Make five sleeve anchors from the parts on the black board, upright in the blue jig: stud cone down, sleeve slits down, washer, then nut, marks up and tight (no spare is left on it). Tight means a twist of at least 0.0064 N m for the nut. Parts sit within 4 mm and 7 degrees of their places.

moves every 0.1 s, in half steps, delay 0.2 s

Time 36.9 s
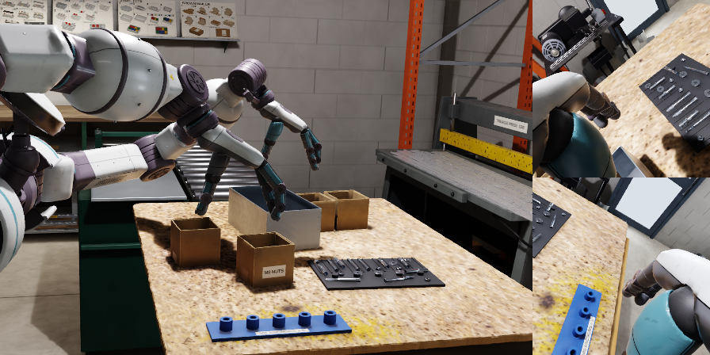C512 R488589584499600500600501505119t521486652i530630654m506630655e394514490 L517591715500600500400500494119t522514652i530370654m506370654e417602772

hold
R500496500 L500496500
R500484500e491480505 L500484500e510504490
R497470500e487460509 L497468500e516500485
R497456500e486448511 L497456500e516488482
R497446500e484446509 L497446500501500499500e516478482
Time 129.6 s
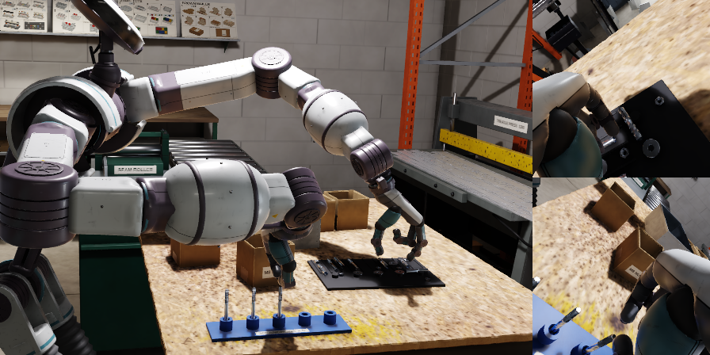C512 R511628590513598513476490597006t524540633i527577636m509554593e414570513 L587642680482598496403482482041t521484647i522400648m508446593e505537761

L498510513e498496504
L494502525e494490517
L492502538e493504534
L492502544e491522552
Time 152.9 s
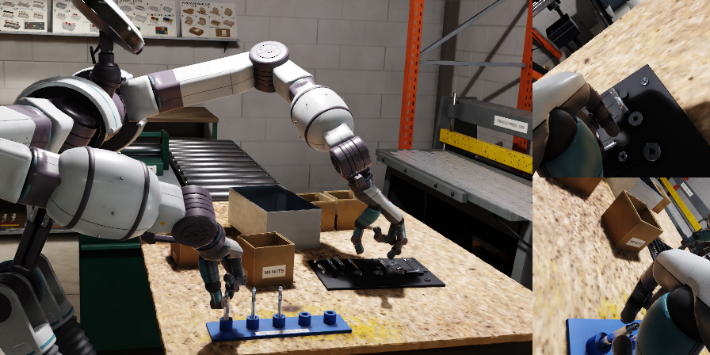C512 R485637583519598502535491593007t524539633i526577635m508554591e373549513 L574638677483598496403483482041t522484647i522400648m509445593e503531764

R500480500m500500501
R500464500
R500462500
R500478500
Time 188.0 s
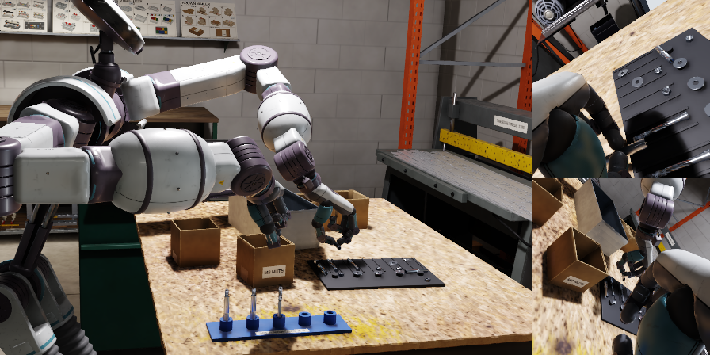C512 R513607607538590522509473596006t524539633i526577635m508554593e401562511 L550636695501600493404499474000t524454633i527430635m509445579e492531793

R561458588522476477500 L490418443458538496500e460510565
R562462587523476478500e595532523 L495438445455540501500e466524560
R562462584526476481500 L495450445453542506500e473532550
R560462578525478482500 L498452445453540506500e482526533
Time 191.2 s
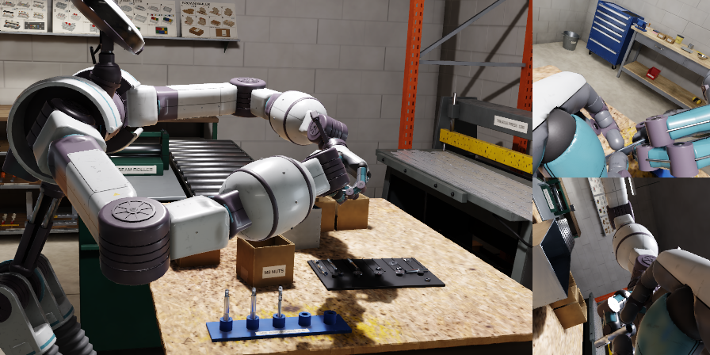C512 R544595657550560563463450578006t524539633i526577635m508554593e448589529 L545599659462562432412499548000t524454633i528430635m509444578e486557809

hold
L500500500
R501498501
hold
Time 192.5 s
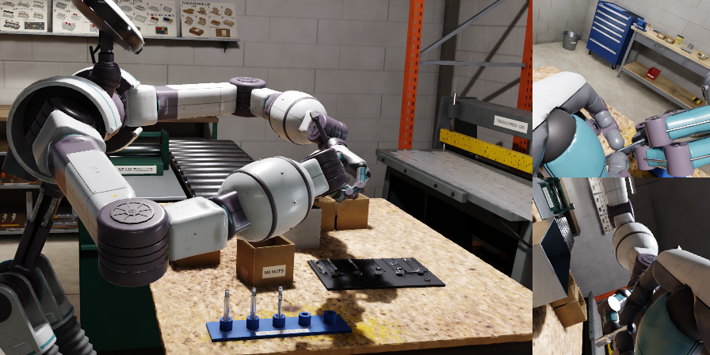C512 R543595657550560563463449578000t524543633i527572636m509554593e448589529 L545599659462562432412500548000t524454633i528430635m509444578e486557809

Rt501508496i501495496m500499496
Lt500498500i500504498
Rt501508497i501493497m500500496 Lt500499500i500501499
Rm500500496 Lt500501500i500499500
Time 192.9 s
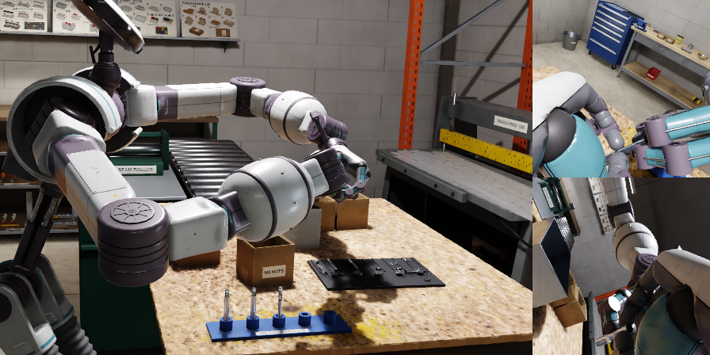C512 R543595657550560563463449578000t525544632i527570634m509554590e448589529 L545599659462562432412500548000t524455633i528430635m509444578e486557809

Rm500500496
Rm500500496 Lt500501500i500499500
Rm500500496 Lt500502500i500498500
Lt500503500i500496500
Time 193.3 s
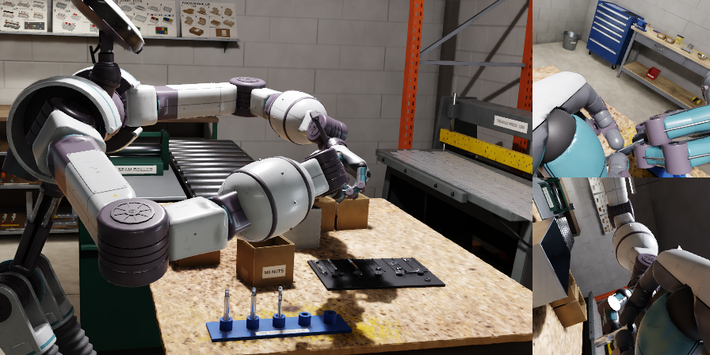C512 R543595657550560563463449578000t524545632i527570635m509554585e448589529 L545599659462562432412499548000t524455633i527429635m509444578e486557809

Rm500501497 Lt500507500i499493500m500501505
Lt500509500i499491500m500501507
Lt500511500i498489500m500500507
Rm500501498 Lt500511500i498489500m500500508
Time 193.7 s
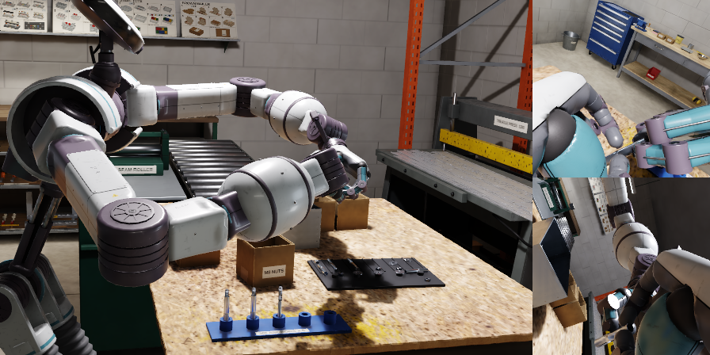C512 R543595657550560563463449578000t524545632i527570635m509554581e448589529 L545599659462562432412499548006t524460633i527423635m509445581e486557809

Lt500511502i498489500m500500507
Lt499511507i498490506m500501505
Lt498511512i498493509m500500503
Lt496508510i498493510
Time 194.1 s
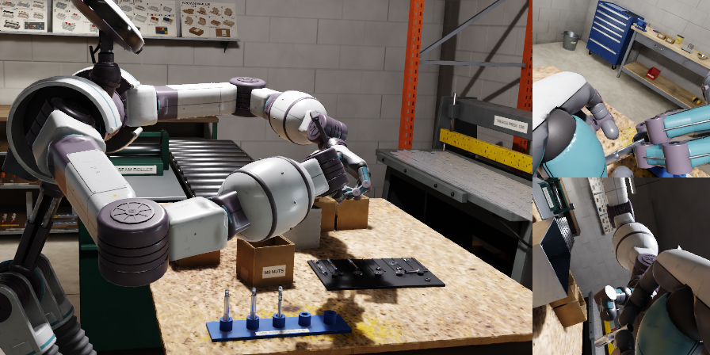C512 R543595657550560563463450578000t524545632i527570635m509556578e448589529 L545599659462562432412499548027t524474635i525409636m509445591e486557809

Lt497503505i498495507
Lt499501502
hold
hold
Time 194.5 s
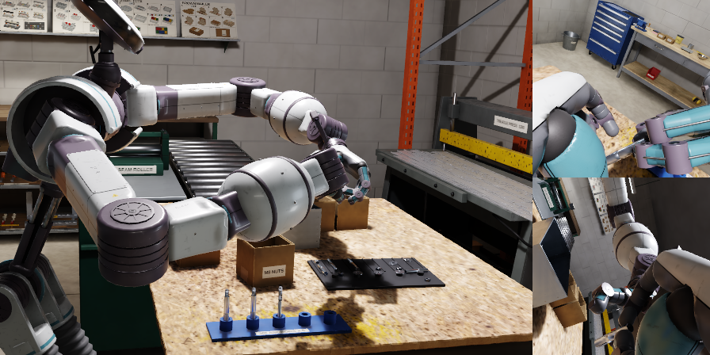C512 R543595657550560563463450578000t524545632i527570635m509556578e448589529 L545599659462562432412499548041t520483646i522400648m509445593e486557809

Lt501501500
L501498504
L511484517
R497500497 L519472532501502499500
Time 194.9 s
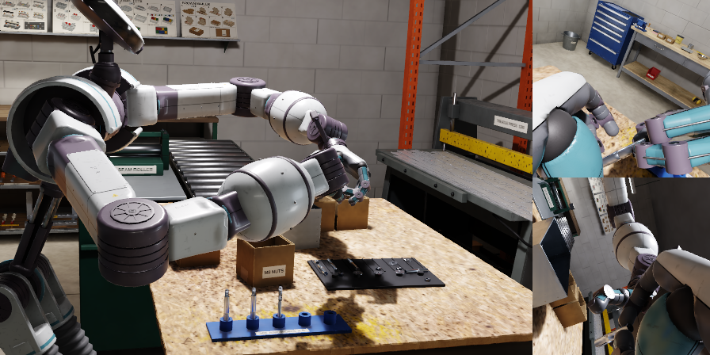C512 R543595657550560563463449578000t524545632i527570635m509556578e448589529 L545599659462562432412499548041t522484647i521399648m509445593e486558809

R488502481497500503500 L527472535507518496500
R479506460494502508500e465476475 L530484529510534493500
R475512433487510521500e454452466 L528500515513548491500
R476516416476516533500e453438465 L523514501516554491500
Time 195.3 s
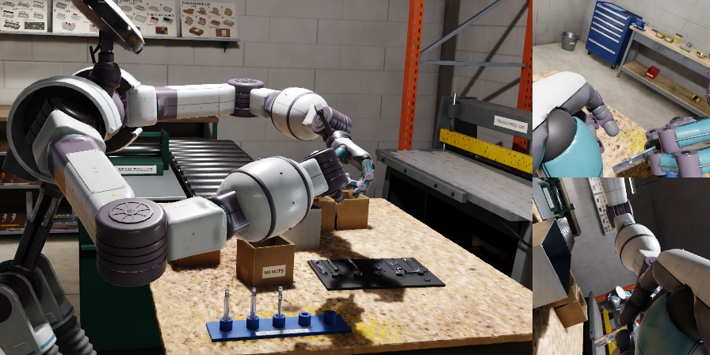C512 R542595656549561562463450578000t524545632i527570635m509556578e446589528 L548595665460564435415500552042t522485647i522399648m509445593e485559810

R473518407470518542500e457436469 L519518494517558489500
R473520404470518544500e460448475 L519520494516558488500
R472520403472520549500e467458482 L517520495513558485500
R475522403474520552500e474468486 L516520496512558483500
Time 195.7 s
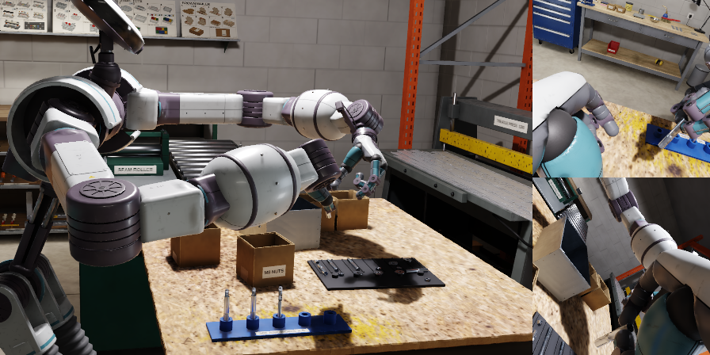C512 R535600636537581545485458589000t524545632i527570635m509556578e434575520 L553598668444575464444498583042t522485647i522399648m509445593e497566792

R476524402479520553500e480476491 L514522495510558482500
R478526400481520553500 L514522495509556480500
R478524400486518555500 L514520495509556480500e530484412
R476526402488518555500 L513522496508558479500e527484412
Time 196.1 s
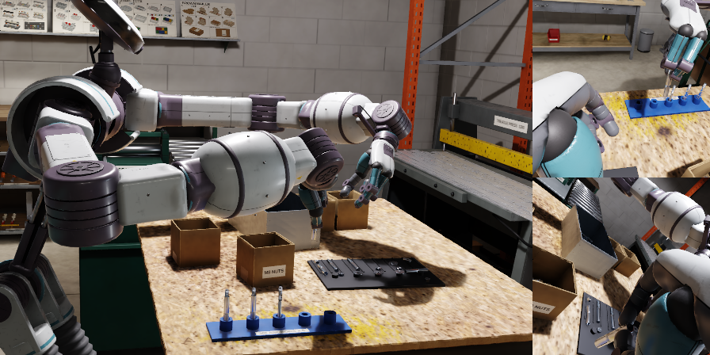C512 R528605615510596527511472595000t524545632i527570635m509556578e429569517 L557603669445583493481496598042t522485647i522399648m509445593e505566774

R479526405491518555500 L511522498505558479500e519488421
R483524415494518552500 L510522499502558479500e515490431
R488528437496514542500 L511524500499558479500e512492440
R493534460498510532500 L511522500499558479500e509492445
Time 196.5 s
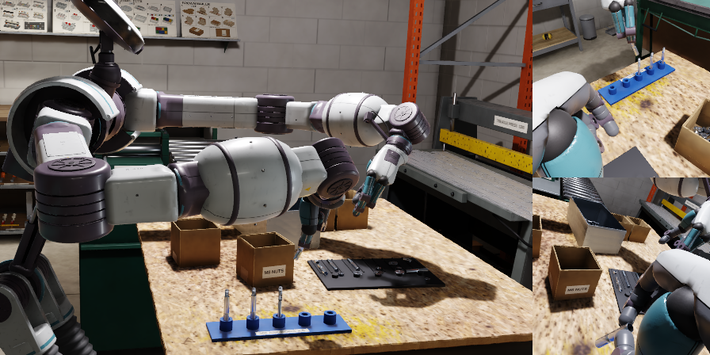C512 R522611594475594521532487594000t524545632i527570635m509556578e427569517 L560607669460590515521493598042t522485647i522399648m509445593e509564758

R498536483498506518500 L511520503496556479500e507494455
R500536497498502507500 L510520502495556480500e504496463
R500524503 L510522505491558481500e502498473
L510522505489558483500
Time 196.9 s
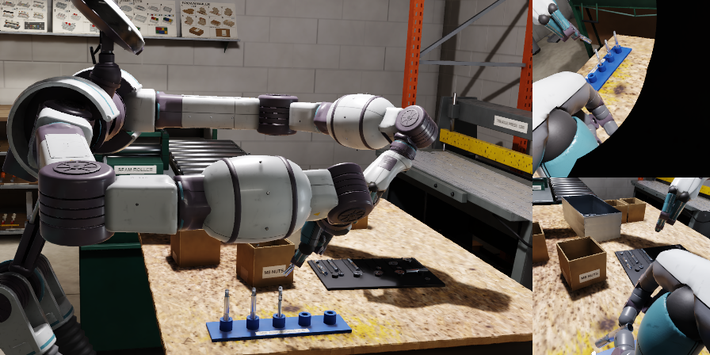C512 R520617586458588523541496591000t524545632i527570635m509556578e429571517 L563612670483596524557490582042t522485647i522399648m509445593e510563749

L514526509489556483500
R500500500 L518534510488556484500
L527544511488554487500e500512489
L532552514486552488500e503514486
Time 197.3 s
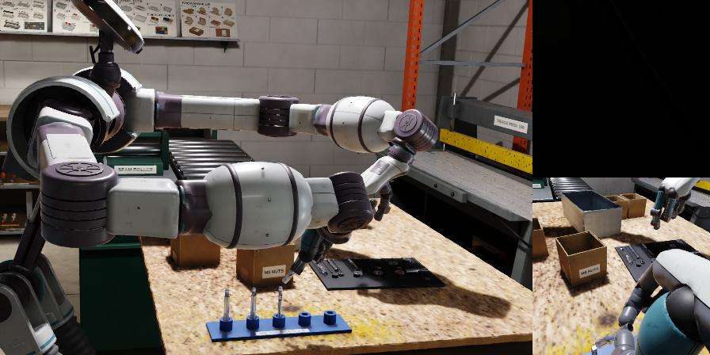C512 R520619587458588522540496591000t524545632i527570635m509556578e429571517 L566617671502598519581487557042t522485647i522399648m509445593e510564747

L531558512489542491500e500520489
L527560511492530494500e499526487
L517554506496516496500e499524493
L506542503e499518499
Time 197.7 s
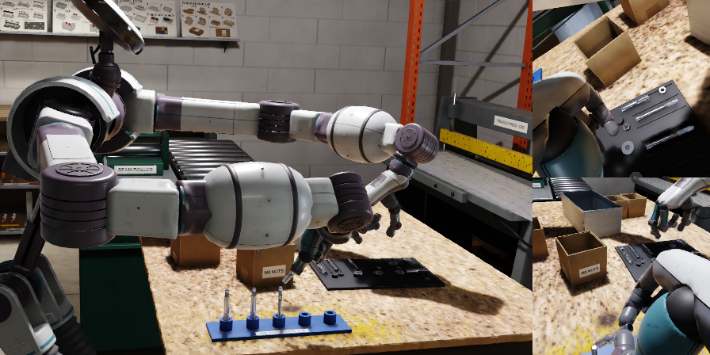C512 R520620587458588522540496591000t524545632i527570635m509556578e429571517 L573629673515599505596484523042t522485647i522399648m509445593e510569744

L499524501
L499506499
hold
hold
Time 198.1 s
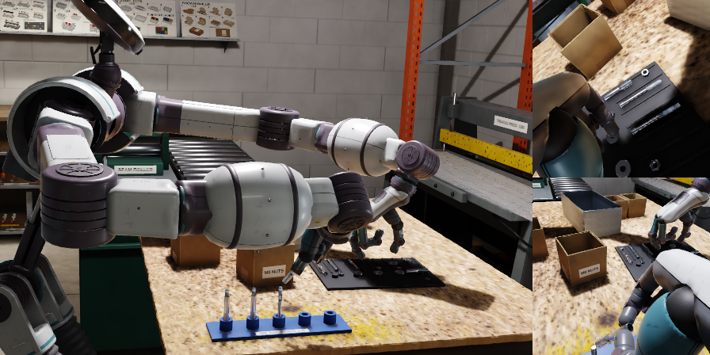C512 R520619587458588522540496591000t524545632i527570635m509556578e429571517 L575637674517598503597483518042t522485647i522399648m509445593e510572744

hold
hold
L499498501
L499496501
hold
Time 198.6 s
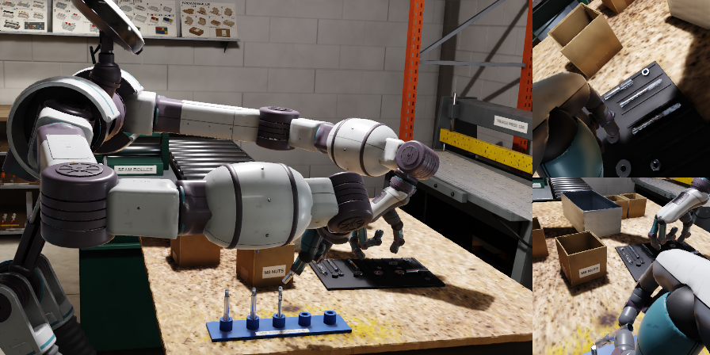C512 R520620587458588522540496591000t524545632i527570635m509556578e429571517 L575637674517598503597483519042t522485647i522399648m509445593e510572744

hold
hold
R499502499
R496506498503502500500
R496510498503504500500
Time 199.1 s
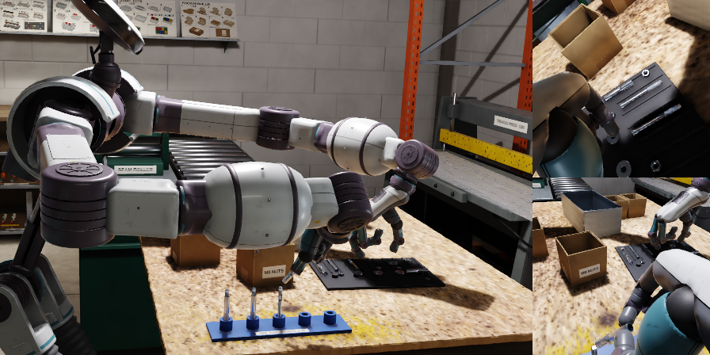C512 R520620587458588522540496591000t524545632i527570635m509556578e429571517 L575636674517598503597483519042t522485647i522399648m509445593e510572744

R496510498t501506498 L500500500
R497508500
R499506501
R499504501
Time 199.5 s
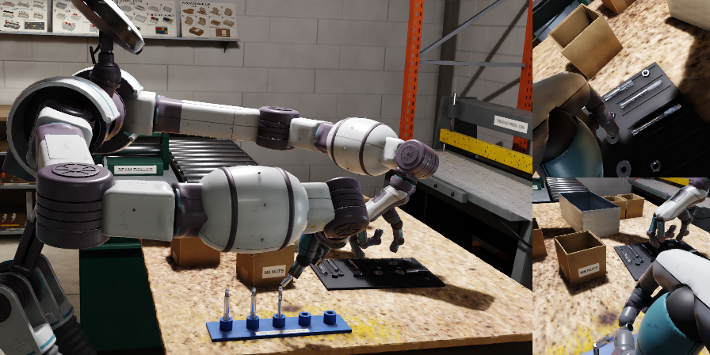C512 R519622586459588524542495591000t524545632i527570635m509556578e427571517 L574636674517598503597483519042t522485647i522399648m509445593e510572744

R496502501
hold
R496500501
hold
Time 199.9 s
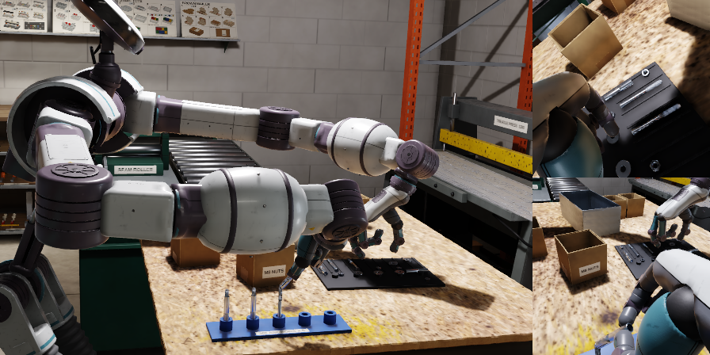C512 R518622587458588524542495591000t524545632i527570635m509556578e427571516 L575636674517598503597483519042t522485647i522399648m509445593e510572744

R494498503497500491500
R490494504494500479500
R484490504491498470500
R483490505490498469500
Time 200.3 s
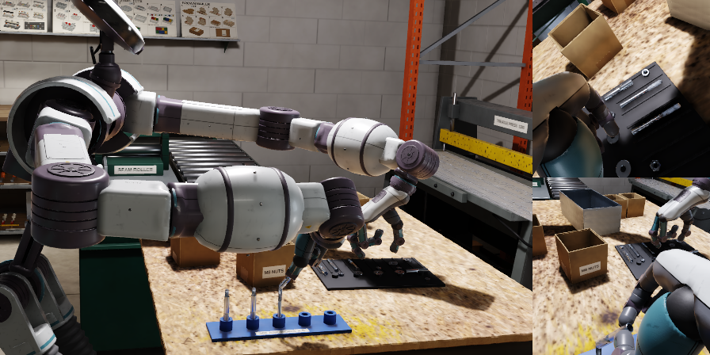C512 R517622587465591522541494591000t524545632i527570635m509556578e423570515 L575637674517598503597483519042t522485647i522399648m509445593e510572744

R483492508490500469500
R484494507490500469500
R486494505490498469500
R483496505490498469500
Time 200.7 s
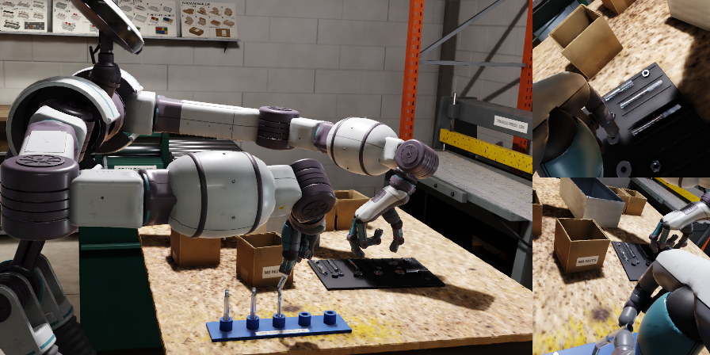C512 R515621588487598514539492592000t524545632i527570635m509556578e413567513 L574636674517598503597483519042t522485647i522399648m509445593e510572744

R481498506490498469500
R481498506490500469500
R484500507488500470500
R490502504492498480500
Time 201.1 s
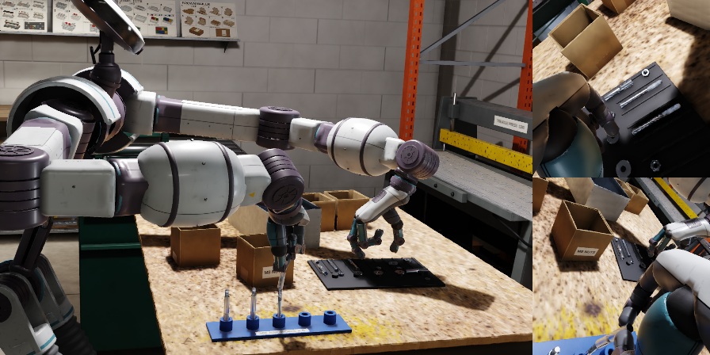C512 R512620589509599506536492593000t524545632i527570635m509556578e401563511 L575636674517598503597483519042t522485647i522399648m509445593e510572744

R497504500497498491500
R503506497
R503508500
R501508501
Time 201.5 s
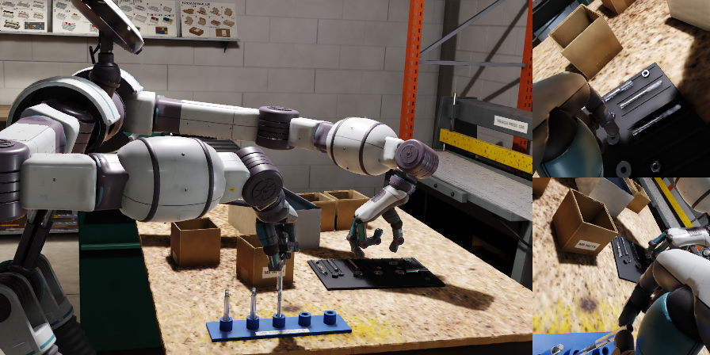C512 R511621589518598502535492593000t524545632i527570635m509556578e397561511 L574636674517598503597483519042t522485647i522399648m509445593e510572744

R500508500
R499510499
R500512500
R500512500
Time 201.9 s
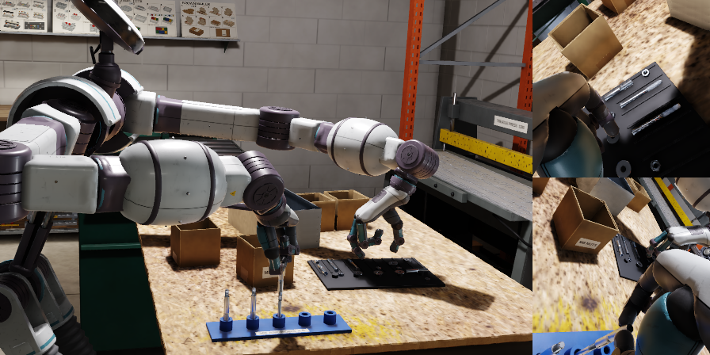C512 R512623589518598502535492593000t524545632i527570635m509556578e397561511 L574636674517598503597483519042t522485647i522399648m509445593e510572744

R500512500
R500512500
R500512500
R500512500
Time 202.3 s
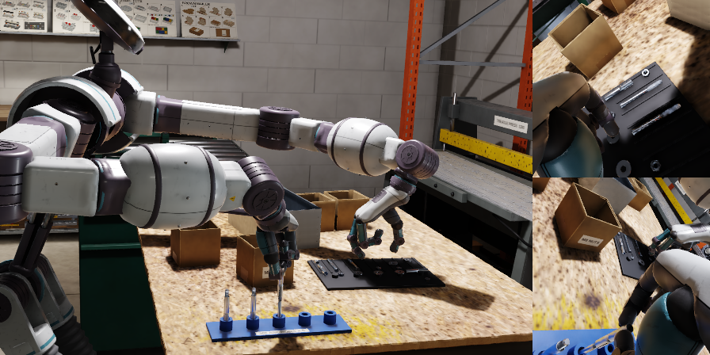C512 R512625589518598502535492593000t524545632i527570635m509556578e398562511 L575636674517598503597483519042t522485647i522399648m509445593e510572744

R500510500
R500510500
R500512500
R500512500
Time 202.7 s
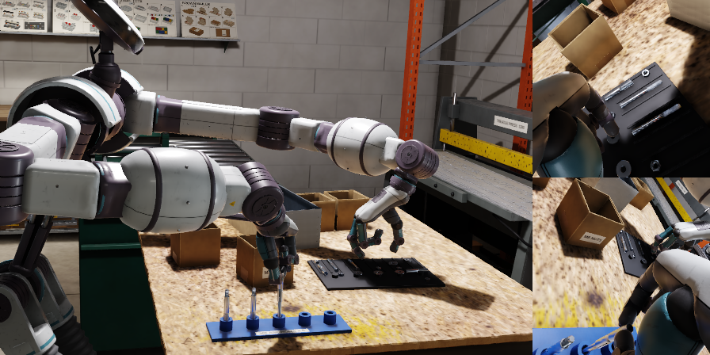C512 R512628589518598502535492593000t524545632i527570635m509556578e398562511 L575636674517598503597483519042t522485647i522399648m509445593e510572744

R500512500
R499512501
R499512501
R500512500
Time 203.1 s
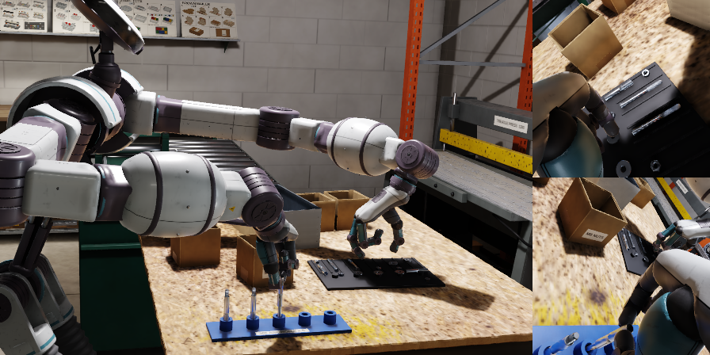C512 R512630590518598502535492593000t524545632i527570635m509556578e398562511 L575636674517598503597483519042t522485647i522399648m509445593e510572744

R500512500
R500512500
R500510500
R500510500
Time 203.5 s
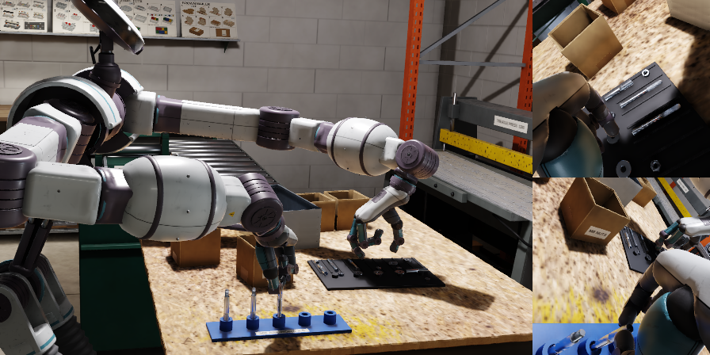C512 R511633590518598502535492593000t524545632i527570635m509556578e398563511 L575636674517598503597483519042t522485647i522399648m509445593e510572744

R500512500
R500512500
R500512500
R500512500
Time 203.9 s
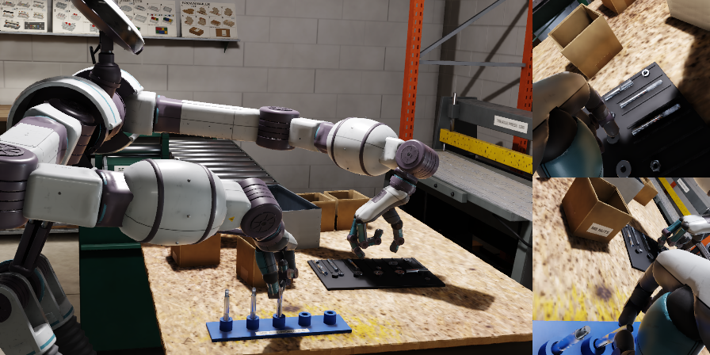C512 R512635590518598502535492593000t524545632i527570635m509556578e399563511 L575636674517598503597483519042t522485647i522399648m509445593e510572744

R500512500
hold
hold
hold
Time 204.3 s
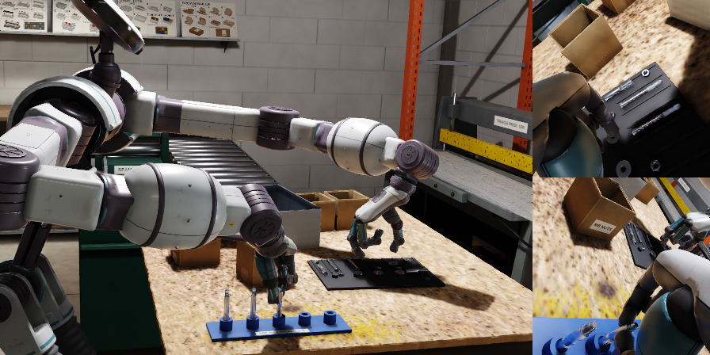C512 R511637590518598502535492593000t524545632i527570635m509556578e399563511 L575636674517598503597483519042t522485647i522399648m509445593e510572744

Rt501504499i501496498
Rt500501500i500499500
Rt500499500i500501500
hold
Rt500499499i500501499
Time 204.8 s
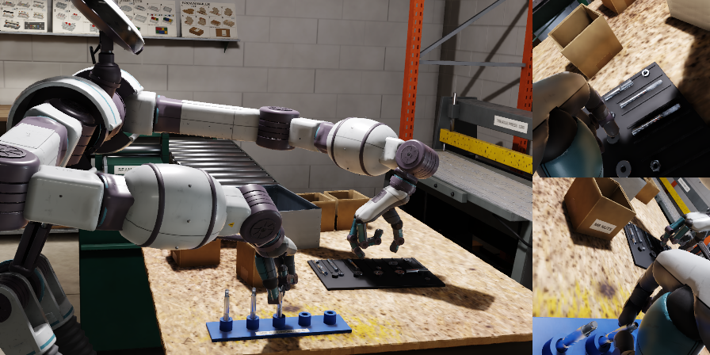C512 R512637590518598502535492593000t524544633i527571635m509556578e399563511 L575636674517598503597483519042t522485647i522399648m509445593e510572744

Rt500499500
Rt500496500i499504500
Rt500496500i499504500
Rt500497500m500499503
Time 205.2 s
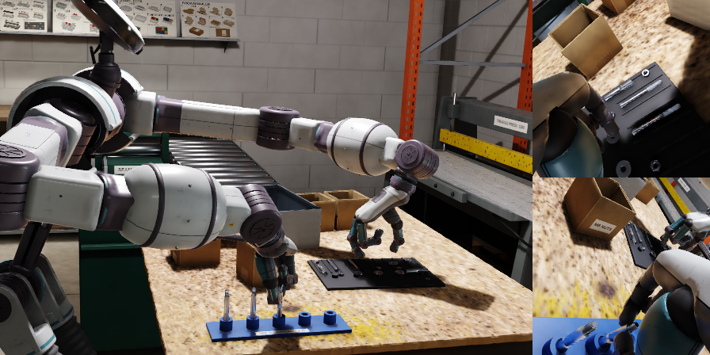C512 R512637590518598502535492593001t524542633i527572635m509556578e399563511 L575636674517598503597483519042t522485647i522399648m509445593e510572744

Rt500499500i500502500m500499507
Rm500501508
Rm500500508
R500498500m500500507
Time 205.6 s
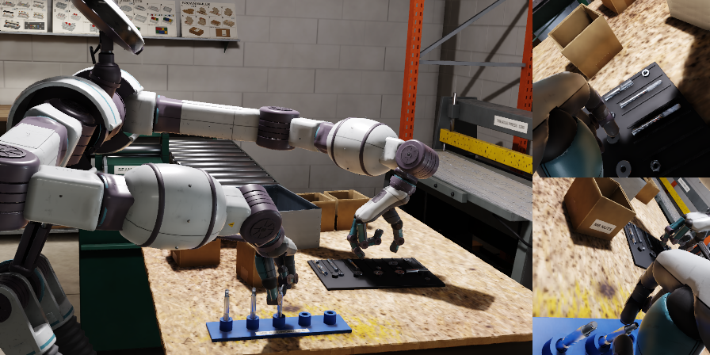C512 R512637590518598502535492593006t524539633i526577635m509555583e399563511 L575636674517598503597483519042t522485647i522399648m509445593e510572744

R500494500m500499505
R500484500m500500503
R500466500m500500502
R500460500
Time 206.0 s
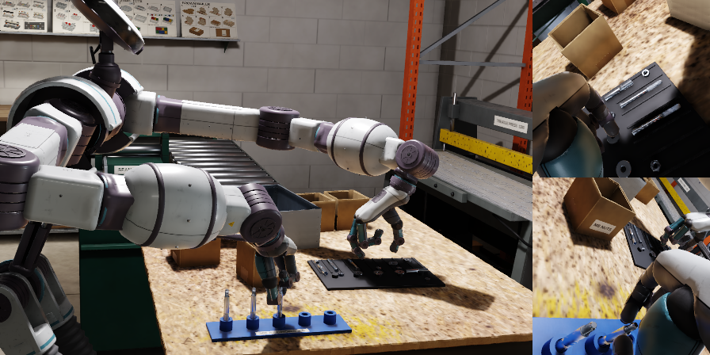C512 R512637590518598502535492593007t524539633i527577635m509555591e399563511 L575636674517598503597483519042t522485647i522399648m509445593e510572744

R500476500
R500494500
hold
hold
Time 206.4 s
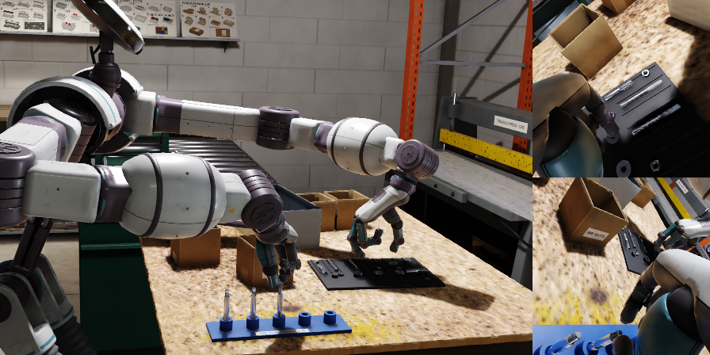C512 R512630590518598502535492593007t524539633i527577635m509555593e398562511 L574636674517598503597483519042t522485647i522399648m509445593e510572744

L500520500
L500540500
L500548500499500501500
L500538500
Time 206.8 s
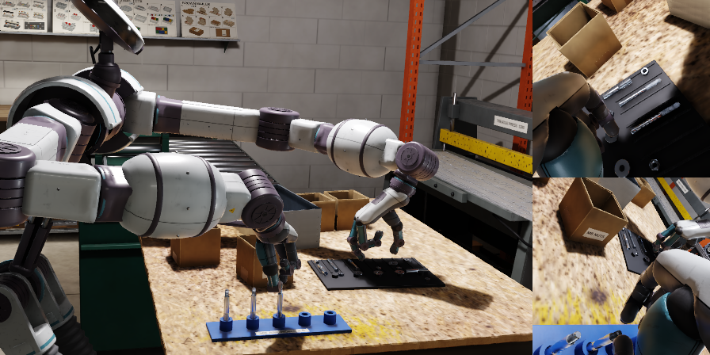C512 R512630590518598502535492593007t524539633i527577635m509555593e398562511 L575639674517598503597483519042t522485647i522399648m509445593e510572744

L498520507
L497508514
L495500524
L493500531e497494535
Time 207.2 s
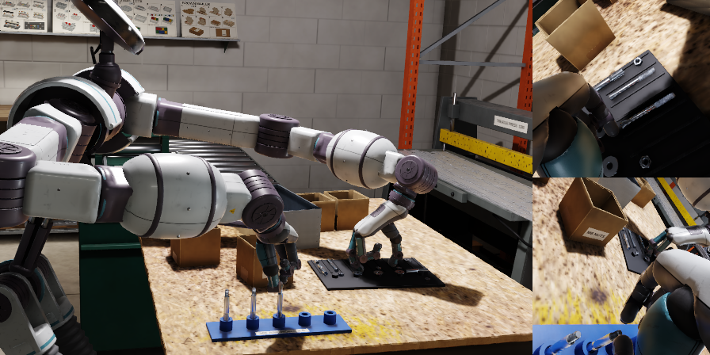C512 R512631589518598502535492593007t524539633i527577635m509555593e398562511 L574646675517599503597483519042t522485647i522399648m509445593e509577745

L493500537
L493500537
L495500535
L495500532
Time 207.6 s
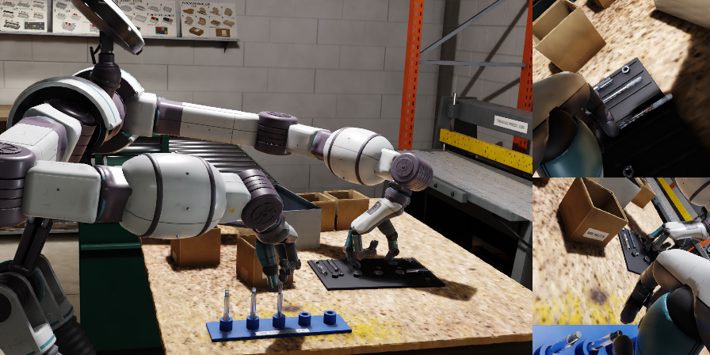C512 R512631590518598502535492593007t524539633i527577635m509555593e398563511 L573646682517599503597483519042t522485647i522399648m509445593e509577753

L494500525
L497500517
L500500508
hold
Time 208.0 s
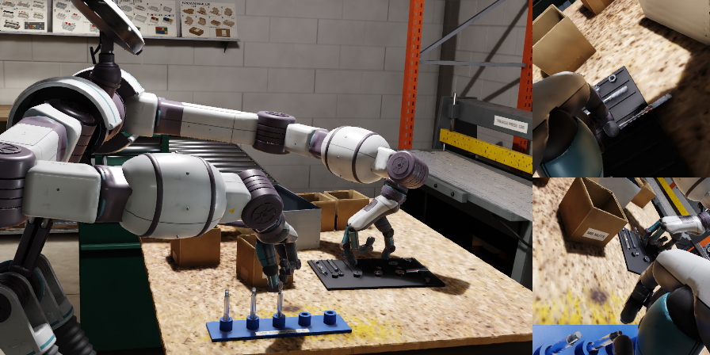C512 R512631590518598502535492593007t524539633i527577635m509555593e398563511 L572645688517599503597483519042t522485647i522399648m509445593e508577758

L500498497
L500492494
L502482496
L500476497
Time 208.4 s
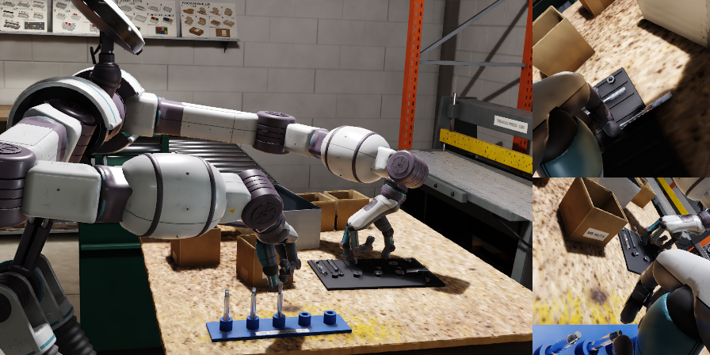C512 R512631590518598502535492593007t524539633i527577635m509555593e398563511 L572645688517599503597483519042t522485647i522399648m509445593e508577758

L500482500
hold
hold
hold
